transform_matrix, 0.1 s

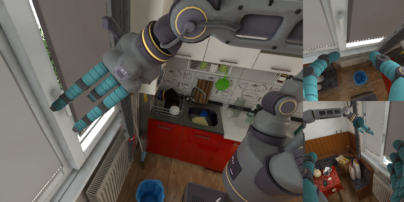R 373 -275 1872, 42 90 -7, 90 -43 -10, 202, tips 0 -119 232, 37 116 235, 0 116 235, -37 116 235. L 834 272 1742, 68 -24 -70, -23 -97 11, 81, tips 0 59 232, 37 -164 207, 0 -50 235, -37 -164 207. Camera 597 659 2013, 17 -78 -60, -96 -26 6
right matrix: 0.123 0.898 0.423 0.373 0.020 -0.428 0.903 -0.275 0.992 -0.102 -0.070 1.872; gripper: 0.202; thumb: 0.000 -0.119 0.232; index: 0.037 0.116 0.235; middle: 0.000 0.116 0.235; ring: -0.037 0.116 0.235
left matrix: 0.699 -0.231 0.677 0.834 -0.085 -0.967 -0.242 0.272 0.710 0.112 -0.695 1.742; gripper: 0.081; thumb: 0.000 0.059 0.232; index: 0.037 -0.164 0.207; middle: 0.000 -0.050 0.235; ring: -0.037 -0.164 0.207

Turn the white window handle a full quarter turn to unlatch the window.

right matrix: 0.122 0.899 0.420 0.372 0.020 -0.425 0.905 -0.276 0.992 -0.102 -0.070 1.872
left matrix: 0.687 -0.131 0.715 0.885 -0.053 -0.990 -0.130 0.263 0.725 0.051 -0.687 1.727; gripper: 0.075; thumb: 0.000 0.056 0.231; index: 0.037 -0.164 0.206; middle: 0.000 -0.049 0.235; ring: -0.037 -0.164 0.206
